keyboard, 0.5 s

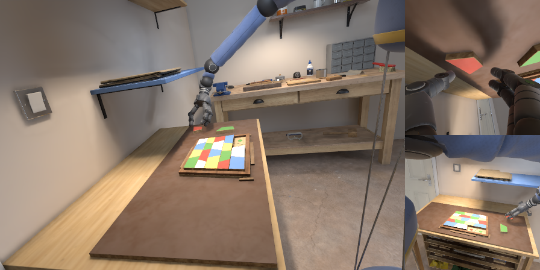R -80 323 1174, -33 77 -55, 78 -11 -62, 76, tips 0 -50 177, 15 49 178, -15 48 178. Base. Camera 388, -5 32 94, 99 16 0

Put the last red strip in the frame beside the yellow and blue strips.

> a1 f2 w5
